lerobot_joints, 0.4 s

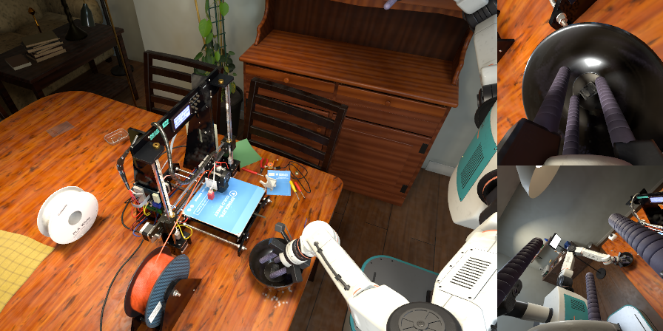R joints 152 68 65 105 14 -57 144, 493 -141 749, 19 98 -7, 98 -19 2, 116. L joints 97 70 50 122 20 60 39, 568 337 35, 53 7 -85, -30 -92 -26, 48. Torso joints 744. Camera 406 848 1003, 30 -65 -70, -91 -42 0
{"right_j1.pos": 152.5, "right_j2.pos": 68.2, "right_j3.pos": 64.6, "right_j4.pos": 105.2, "right_j5.pos": 14.1, "right_j6.pos": -57.1, "right_j7.pos": 144.4, "right_grip.pos": 100, "left_j1.pos": 97.4, "left_j2.pos": 69.9, "left_j3.pos": 49.9, "left_j4.pos": 122.0, "left_j5.pos": 19.7, "left_j6.pos": 60.2, "left_j7.pos": 38.8, "left_grip.pos": 42, "t1.pos": 743.9}

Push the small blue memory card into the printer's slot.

{"right_j1.pos": 152.5, "right_j2.pos": 68.2, "right_j3.pos": 64.6, "right_j4.pos": 105.3, "right_j5.pos": 14.1, "right_j6.pos": -57.1, "right_j7.pos": 144.4, "right_grip.pos": 100, "left_j1.pos": 104.7, "left_j2.pos": 72.8, "left_j3.pos": 50.4, "left_j4.pos": 126.6, "left_j5.pos": 25.1, "left_j6.pos": 65.7, "left_j7.pos": 31.8, "left_grip.pos": 42, "t1.pos": 744.0}
